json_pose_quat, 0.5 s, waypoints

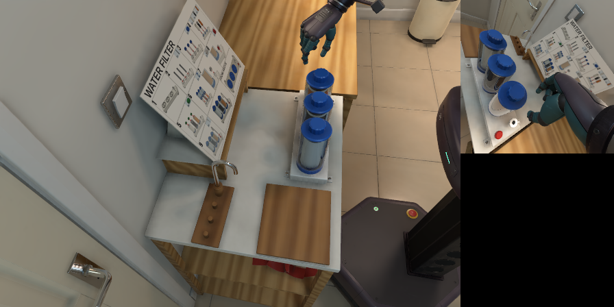R 454 -234 242, 5 2 -100, 76 65 5, 30, tips 15 16 124, 15 78 125, 6 44 74, -10 40 66, -21 39 60. Base. Camera 484 546 868, 19 -54 -82, -98 -20 -9
{"arm": {"position": [0.454, -0.234, 0.242], "rotation": [0.017, 0.419, 0.908, 0.019], "gripper": 0.030, "thumb": [0.015, 0.016, 0.124], "index": [0.015, 0.078, 0.125], "middle": [0.006, 0.044, 0.074], "ring": [-0.010, 0.040, 0.066], "little": [-0.021, 0.039, 0.060]}, "base": [0.000, 0.000, 0.000]}

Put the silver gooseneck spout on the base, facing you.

{"arm": {"position": [0.558, -0.111, 0.248], "rotation": [0.012, 0.538, 0.843, 0.012], "gripper": 0.039, "thumb": [0.015, 0.008, 0.124], "index": [0.015, 0.086, 0.125]}}
